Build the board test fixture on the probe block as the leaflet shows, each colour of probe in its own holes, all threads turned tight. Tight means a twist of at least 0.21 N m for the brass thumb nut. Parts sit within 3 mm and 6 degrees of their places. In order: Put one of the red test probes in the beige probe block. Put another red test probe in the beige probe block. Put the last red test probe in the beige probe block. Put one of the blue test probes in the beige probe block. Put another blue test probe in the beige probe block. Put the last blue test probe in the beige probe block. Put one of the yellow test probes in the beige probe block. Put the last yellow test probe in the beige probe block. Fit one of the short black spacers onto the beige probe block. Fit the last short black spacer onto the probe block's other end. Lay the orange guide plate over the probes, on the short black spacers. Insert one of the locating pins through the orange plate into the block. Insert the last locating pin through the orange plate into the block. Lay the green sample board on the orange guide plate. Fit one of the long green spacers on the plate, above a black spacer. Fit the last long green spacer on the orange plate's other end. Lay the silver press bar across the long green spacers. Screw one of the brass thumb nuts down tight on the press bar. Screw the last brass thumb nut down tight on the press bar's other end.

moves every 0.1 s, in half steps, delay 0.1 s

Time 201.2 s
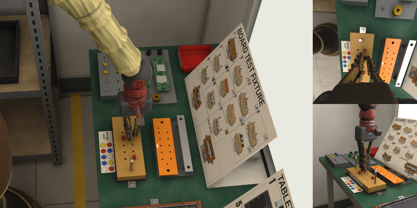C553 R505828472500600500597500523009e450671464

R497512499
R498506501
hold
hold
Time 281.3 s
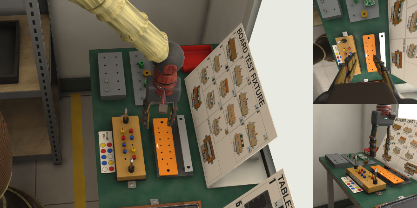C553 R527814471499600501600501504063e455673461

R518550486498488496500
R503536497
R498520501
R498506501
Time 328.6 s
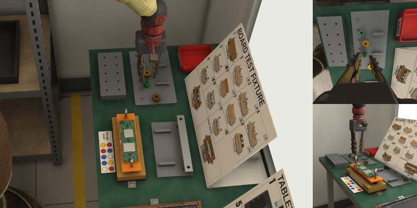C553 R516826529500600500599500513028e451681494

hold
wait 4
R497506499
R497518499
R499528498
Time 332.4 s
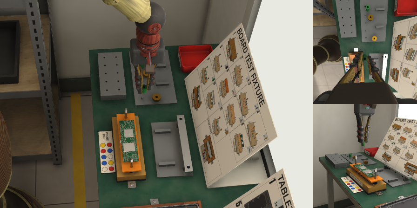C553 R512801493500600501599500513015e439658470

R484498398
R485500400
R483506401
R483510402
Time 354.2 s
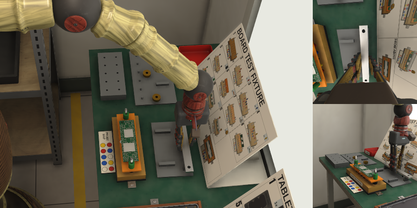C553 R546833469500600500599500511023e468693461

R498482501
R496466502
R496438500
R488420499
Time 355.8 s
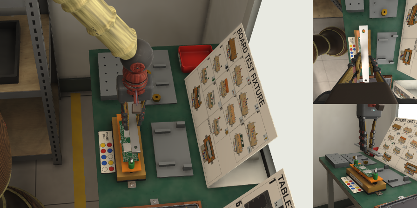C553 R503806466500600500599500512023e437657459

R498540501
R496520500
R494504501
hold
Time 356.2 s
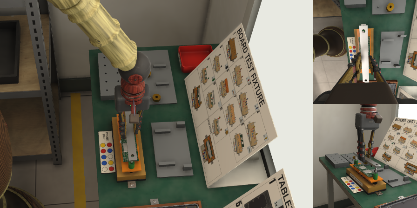C553 R503815466499600500599501512023e441661459

hold
hold
hold
hold
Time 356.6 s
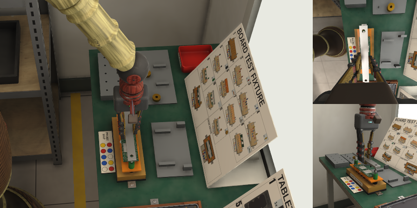C553 R503815466500600500599500512023e441661459

R497496499
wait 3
R497498499
R497500497499500498500
R497502499
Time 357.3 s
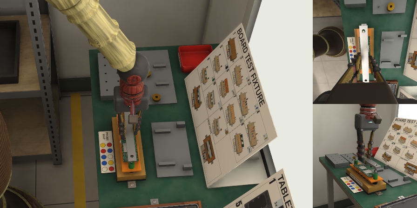C553 R503815466500600500599500512023e441661459

R497502499
R498502501
R498504501
hold
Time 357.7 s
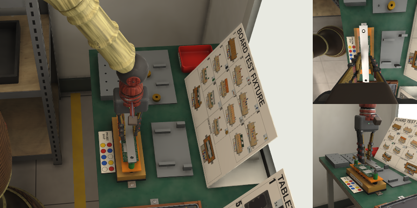C553 R503816465500600500599500512023e442662459

hold
hold
R496504500
R496512500
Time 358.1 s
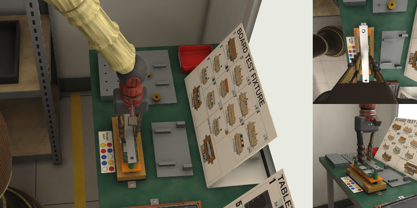C553 R503817465500600500599500512023e442663459

R498516501
R498514501
R496510502
R496506500
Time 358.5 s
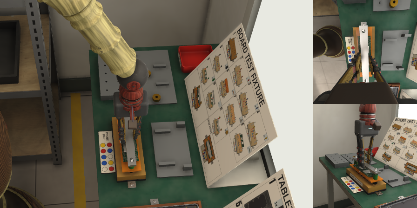C553 R503821466500600500599500512023e444665459

hold
hold
R498496501
hold
R498496501500500500510
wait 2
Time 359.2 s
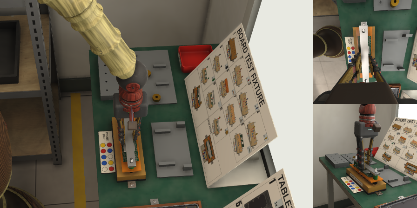C553 R502822466500600500599500512023e444666459

hold
hold
hold
hold
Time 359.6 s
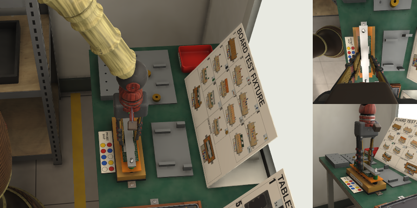C553 R502822466500600500599500512033e444666459

hold
R497486499
R498472501
R499452503
R499442507500498500505
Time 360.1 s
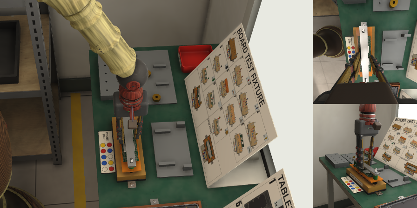C553 R503818466500600500599500512033e442662459

R510450528
R523466553500498500500
R533486575498496501500
R539500588
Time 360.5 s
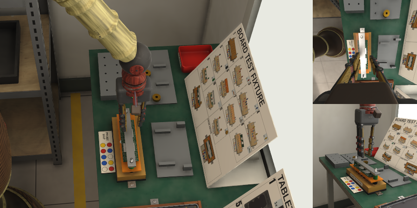C553 R506809474500600500599500514034e440660465

R537510591500496500500
R536516587502494499500
R536520587
R536524587502496499500
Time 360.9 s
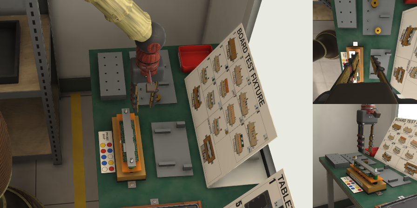C553 R515812494500600499598500517038e447668475

R534530583502496499500
R533532575502496499500
R524534559502496499500
R517532543
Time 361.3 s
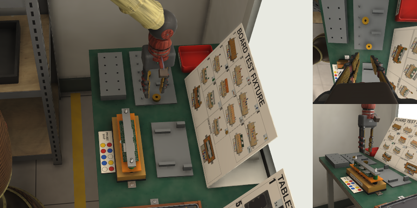C553 R523820511499600499598501520038e453679485

R508526523
R501518506
hold
R499500498
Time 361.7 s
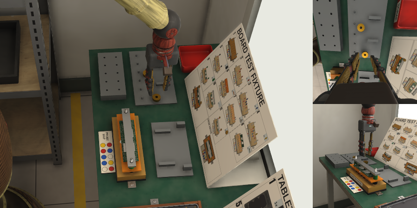C553 R524825516499600500598501521038e455682487

hold
hold
hold
hold
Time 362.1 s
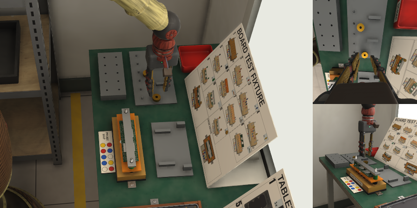C553 R525826516500600500598500521038e455683487

hold
R497508499
R497520499
R497530499
R500532500
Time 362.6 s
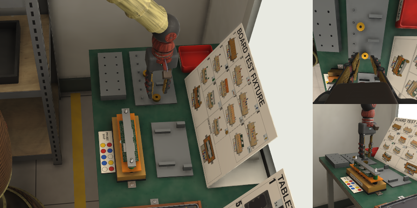C553 R524830516499600500598501521038e457686487

R499528498
R497520499
hold
hold
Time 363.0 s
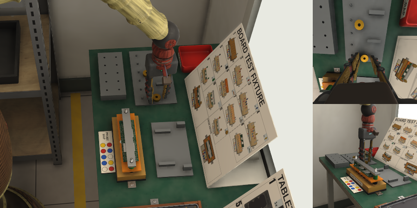C553 R525835516500600500598500521038e458689488

R497496499499498498462
hold
hold
hold
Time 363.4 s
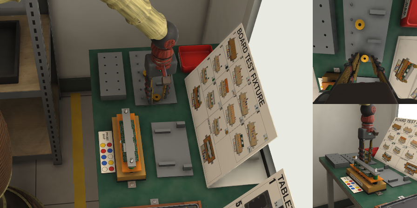C553 R525835516500600500598500522033e458689488

hold
hold
hold
hold
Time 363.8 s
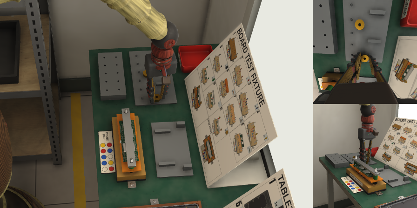C553 R525835516500600500598500522025e458689488

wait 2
R498484501
R498468501
R498440501
R497420497
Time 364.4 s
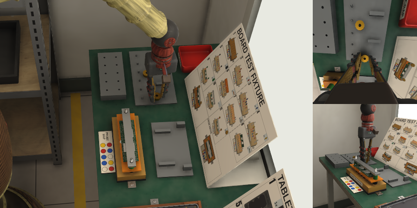C553 R525831516500600500598500522025e456685487

R494406485501492502500
R490406467501484502500
R485418445501482502500
R478438425498482501500
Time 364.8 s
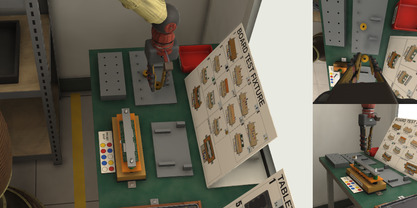C553 R523812511501600501596499529025e449671481

R474456411498482501500
R472466407501482502500
R471478404501482502500
R470486402498480501500
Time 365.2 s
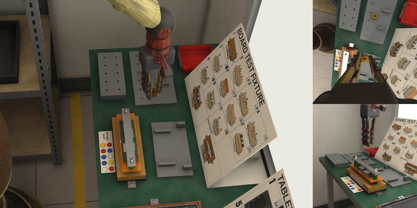C553 R518803492500600501591499542025e443662470

R470494402498480501500
R471498404498482501500
R468504403498482501500
R471506404497480499500
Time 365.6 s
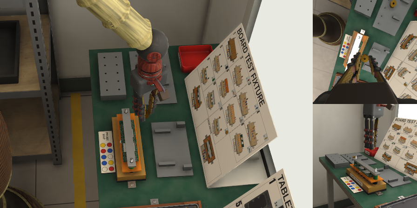C553 R512803470500600501584500555025e440658459

R470512406497482499500
R474516411498484501500
R477522427498484501500
R483524446500488500500
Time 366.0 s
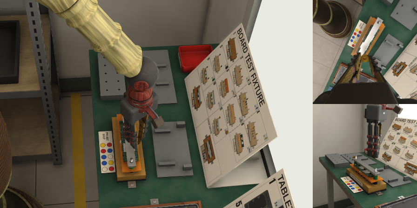C553 R507807449500600501576500565025e439658450

R488522473497492499500
R493516490
R497506499
hold
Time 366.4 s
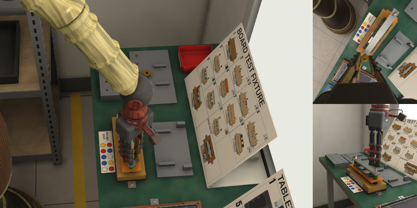C553 R505812444500600500572500569025e440660448

hold
hold
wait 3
R496498502
R496500502
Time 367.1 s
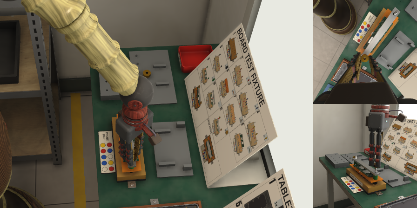C553 R505812444500600500572500569025e440660448

R496502502
R498502501502500499500
R498504501
R498504501
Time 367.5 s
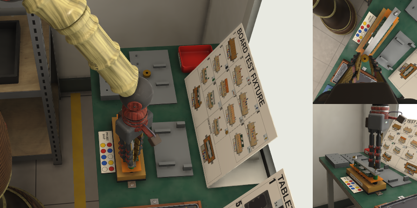C553 R505813444500600500572500569025e441661448

R498502501
hold
hold
hold
R496500500
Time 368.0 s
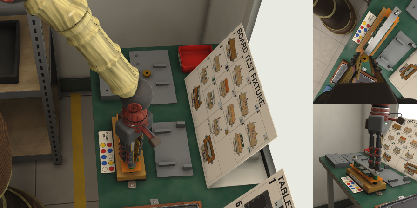C553 R505814444500600500572500569025e441662448

R496504500
R498506501
R498504501
hold
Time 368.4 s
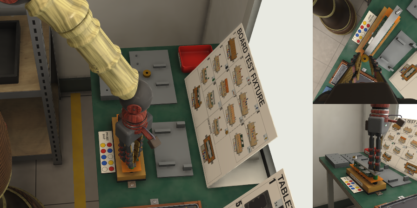C553 R505816444500600500572500569025e442662448

R498500501
hold
hold
R498500501500546500500
R498500501498590501500
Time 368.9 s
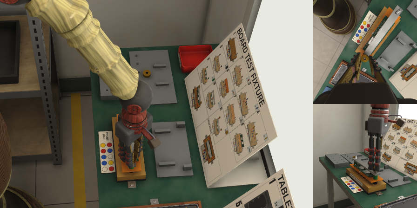C553 R505816444500600500575500566025e442663448

R497500499498606501500
R497500499500608500500
R497500499500608500500
R497500499500608500500
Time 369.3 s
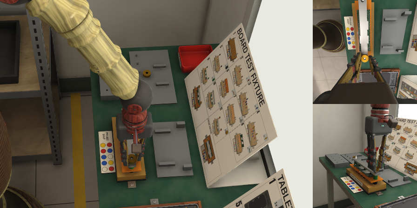C553 R505816444500600500600500493025e443663448

R496500500500608500500
R496500502498608501500
R496500502498608501500
R496498502500608500500
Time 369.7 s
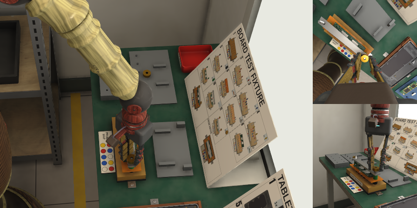C553 R505816444500600500563500423025e443663448

R496498500500608500500
R496498502500608500500
R496498502500608500500
R496498502500608500500
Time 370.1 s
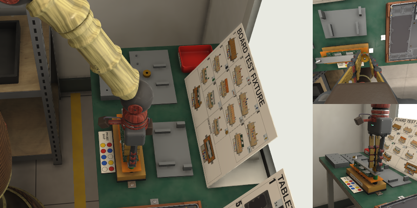C553 R505816444500600500487500401025e443663448

R496498502500608500500
R496498502500606500500
R498498501498606501500
R498498501498606501500
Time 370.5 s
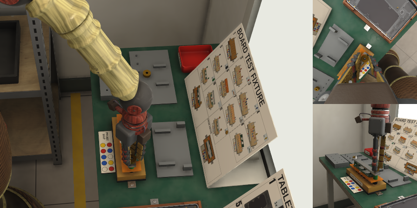C553 R505816444500600500419500442025e443663447

R498498501500606500500
R498498501499608498500
R498498501499608498500
R498498501500606500500
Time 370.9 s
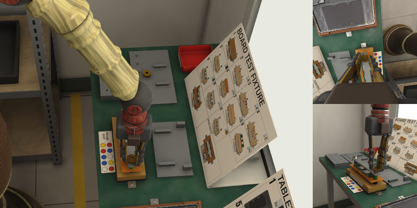C553 R505816444500600500402500520025e443663447

R498498501500606500500
R500498500498608501500
R500498500498608501500
R500498500497598499500
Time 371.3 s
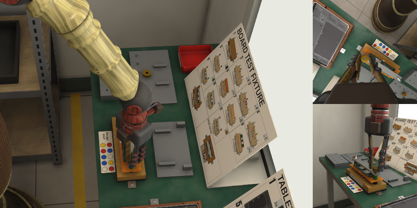C553 R505816444499600500447499585025e443663447

R500498500499560498500
R500498500499522498500
hold
hold
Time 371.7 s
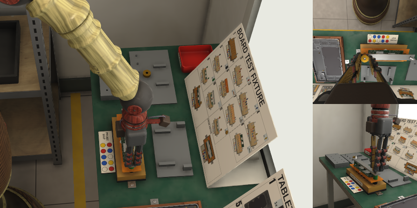C553 R505816444500600500482500598025e443663447

R499498498499498498510
hold
hold
hold
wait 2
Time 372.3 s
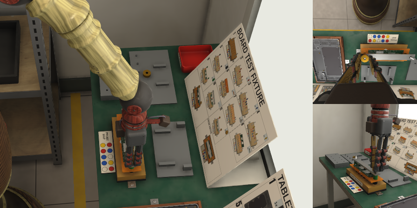C553 R505816444500600500482500598032e443663447

R496496502500492500500
R496496502500454500500
R498496501500412500500
R498496501502394499500
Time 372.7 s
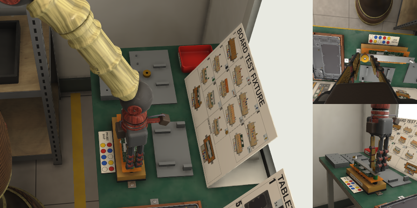C553 R505816444500600500459500591035e443663448

R498498501502390499500
R496498500500390500500
R496496500500390500500
R498496501502390499500
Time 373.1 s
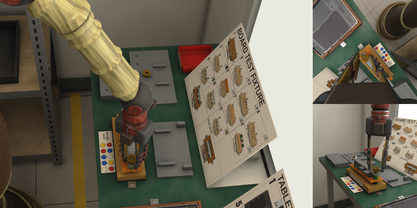C553 R505816444500600500405500530035e443663448

R498496501502392499500
R497498499502392499500
R497498499500390500500
R497498499500390500500
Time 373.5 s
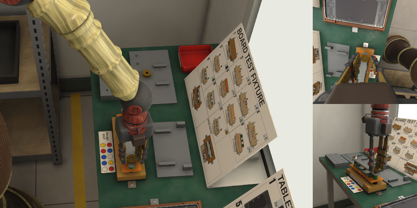C553 R505816444500600500413500450035e443663447

R498496501502390499500
R498496501502390499500
R496496502500390500500
R496498502500390500500
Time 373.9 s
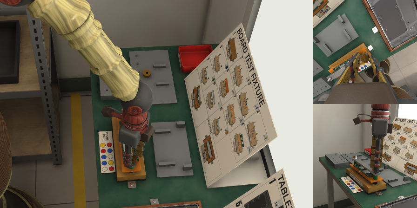C553 R505816444500600500479500402035e443663448

R498498501502392499500
R497498499502392499500
R497496499501390497500
R497496499501390497500
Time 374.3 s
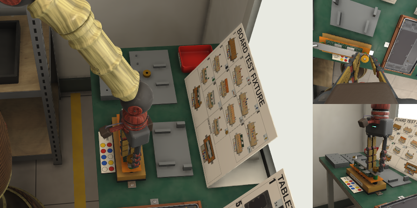C553 R505817444500600500559500419035e443663447

R498496501500390500500
R498498501500390500500
R498498501500390500500
R496498500500392500500
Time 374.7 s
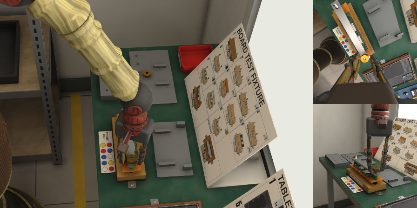C553 R505817444500600500599500489035e443663447

R496496502502392499500
R496496502502390499500
R497496499501398497500
R497498499500436500500
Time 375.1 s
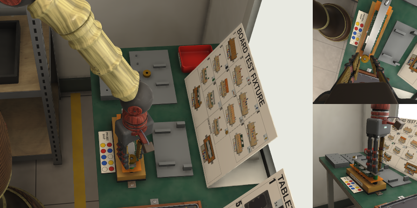C553 R505817444500600500575500566035e443663447

R498498501500478500500
hold
R496496502500502500465
hold
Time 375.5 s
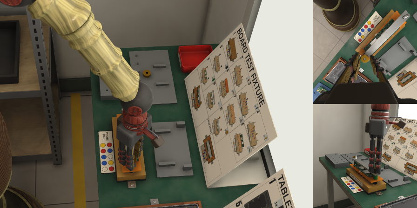C553 R505817444500600500562500579035e443664448

R497496499
hold
hold
hold
